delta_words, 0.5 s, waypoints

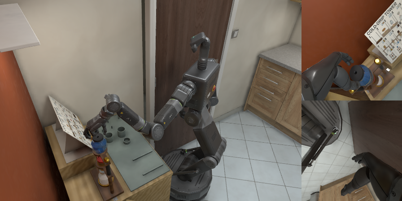R 362 1338 1554, 90 42 -8, -32 80 51, 96, tips 15 -12 123, 21 106 124, 4 106 125, -13 107 122, -28 104 102. L -282 844 840, 0 100 0, 96 0 29, 64, tips 15 -6 124, 24 -85 125, 7 -84 125, -10 -42 57, -22 -41 51. Base. Camera 2055, 0 59 80, 100 0 0

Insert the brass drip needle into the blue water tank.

R right 0 L right 2 up 6 away 71 cw 5 close 22t500487500i499511500m499510500r500502509l501501508 B500500500
